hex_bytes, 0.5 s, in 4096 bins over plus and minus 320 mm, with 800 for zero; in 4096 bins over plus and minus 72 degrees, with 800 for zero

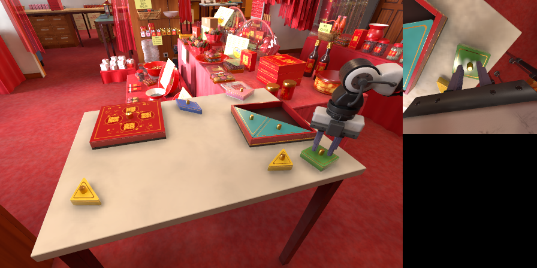R 358 394 439, 0 100 -1, 86 0 -51, 30. Base. Camera 441, -1 61 79, 100 1 0

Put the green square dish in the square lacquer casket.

7FD7FC81F800800800FF1800800800
